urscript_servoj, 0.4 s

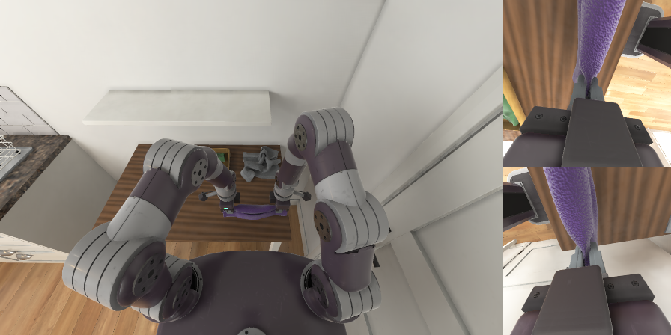R joints -14 32 18 121 0 9 -76, 360 -115 123, 1 0 -100, 100 0 1, 14. L joints -19 4 65 88 -1 24 -71, 355 91 124, 0 1 -100, -100 1 0, 12. Torso joints 816. Base. Head 0 52. Camera 17 0 845, 61 0 -79, 0 -100 0
servoj([-0.2425, 0.5606, 0.3174, 2.1051, -0.0027, 0.1501, -1.3283]) # right
rq_move(217) # right
servoj([-0.3242, 0.0679, 1.1313, 1.5343, -0.0149, 0.4113, -1.2450]) # left
rq_move(224) # left
set_torso([0.816])
set_base([0.000, 0.000, 0.0000])
set_head([0.0009, 0.9085])

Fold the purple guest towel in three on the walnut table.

servoj([-0.2387, 0.5718, 0.3120, 2.0880, -0.0021, 0.1630, -1.3308]) # right
rq_move(235) # right
servoj([-0.3194, 0.0857, 1.1220, 1.5154, -0.0140, 0.4246, -1.2507]) # left
rq_move(237) # left
set_base([0.000, 0.000, 0.0001])
